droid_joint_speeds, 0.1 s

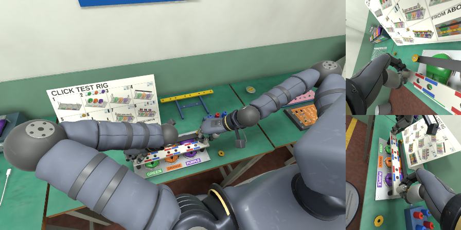R joints 100 32 -109 135 53 -50 58, 356 12 100, 1 0 -100, 49 87 1, 2, tips 9 38 123, 23 61 125, 6 50 123, -10 43 56, -22 42 51. L joints 123 49 -139 141 71 -99 132, 351 315 100, -23 21 -95, -64 -77 -2, 9, tips 11 -35 124, 24 -61 125, 6 -58 125, -10 -43 56, -22 -42 51. Torso joints 637. Base. Camera 64 280 742, 57 -21 -79, -29 -96 5

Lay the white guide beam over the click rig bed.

[-0.01, -0.03, -0.03, -0.13, 0.07, 0.08, -0.11, 1.00, -0.010, -0.005, 0.002, -0.002, -0.009, -0.005, 0.000, 0.000, 0.000, 0.000, 0.000, 0.000, 0.000, 0.000, 0.000, -0.05, -0.02, -0.01, -0.13, -0.02, 0.06, -0.10, 1.00, 0.000, 0.000, 0.000, 0.000, 0.000, 0.000, 0.000, 0.000, 0.000, 0.000, 0.000, 0.000, 0.000, 0.000, 0.000, 0.003, 0.000, 0.000, 0.00]
